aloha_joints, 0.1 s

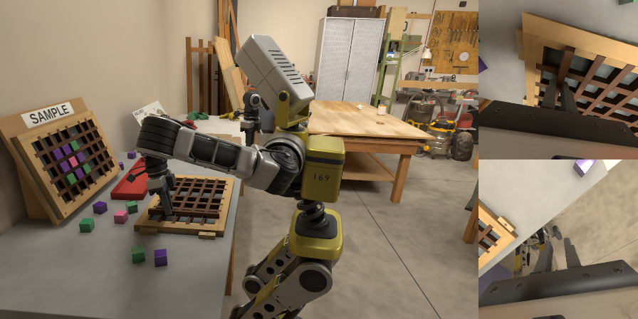R joints 93 94 -69 138 109 -106 60, 249 -331 131, -1 0 -100, -22 -97 0, 23. L joints 116 32 -126 100 -59 78 67, 393 163 42, -28 6 -96, 21 -97 -12, 11. Torso joints 354. Base. Camera -40 919 536, 24 -91 -35, -96 -27 3
[2.020, 0.555, -2.194, 1.744, -1.023, 1.370, 1.161, 0.10, 1.618, 1.633, -1.199, 2.412, 1.899, -1.852, 1.050, 0.21, 0.354, 0.000, 0.000, 0.000]

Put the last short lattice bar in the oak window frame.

[2.013, 0.546, -2.194, 1.732, -1.028, 1.365, 1.160, 0.00, 1.617, 1.631, -1.200, 2.410, 1.898, -1.852, 1.050, 0.21, 0.354, 0.000, 0.000, 0.000]
